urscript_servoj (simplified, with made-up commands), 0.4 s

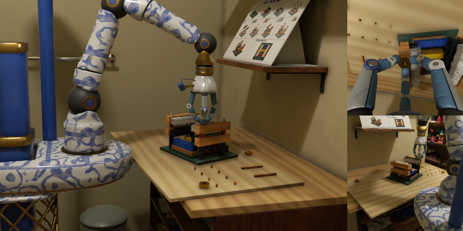R joints -18 13 -38 108 10 62 -100, 446 -108 167, 0 0 -100, 24 97 0, 23, tips 0 -20 147, 16 10 146, -16 10 147. Torso joints 519. Base. Camera -7 -1385 445, 26 95 -20, 97 -26 3
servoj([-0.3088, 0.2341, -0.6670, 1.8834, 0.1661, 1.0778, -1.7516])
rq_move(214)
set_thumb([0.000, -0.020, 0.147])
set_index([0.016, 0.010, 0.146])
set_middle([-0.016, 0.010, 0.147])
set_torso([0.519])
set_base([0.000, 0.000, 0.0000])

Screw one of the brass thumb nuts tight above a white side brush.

servoj([-0.4358, 0.2671, -0.8263, 1.8824, 0.2245, 1.0903, -0.8380])
rq_move(240)
set_thumb([0.000, -0.007, 0.141])
set_index([0.002, 0.002, 0.138])
set_middle([-0.001, 0.000, 0.138])
